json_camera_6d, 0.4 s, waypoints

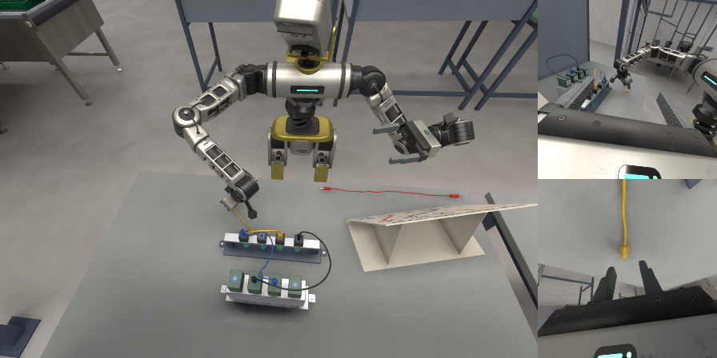R -145 79 924, -37 25 90, -64 63 -44, 41. L 332 -98 689, -99 15 3, -10 -79 61, 110. Base. Camera 842, -5 -60 -80
{"right": {"position": [-0.145, 0.079, 0.924], "rotation": [0.671, 0.737, 0.074, -0.642, 0.628, -0.439], "gripper": 0.041}, "left": {"position": [0.332, -0.098, 0.689], "rotation": [-0.115, -0.599, -0.792, -0.101, -0.786, 0.610], "gripper": 0.110}, "base": [0.000, 0.000, 0.000]}

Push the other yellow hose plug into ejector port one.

{"right": {"position": [-0.152, 0.100, 0.965], "rotation": [0.671, 0.737, 0.074, -0.642, 0.628, -0.439], "gripper": 0.041}, "left": {"position": [0.331, -0.098, 0.689], "rotation": [-0.115, -0.600, -0.792, -0.101, -0.786, 0.610], "gripper": 0.110}, "base": [0.000, 0.000, 0.000]}
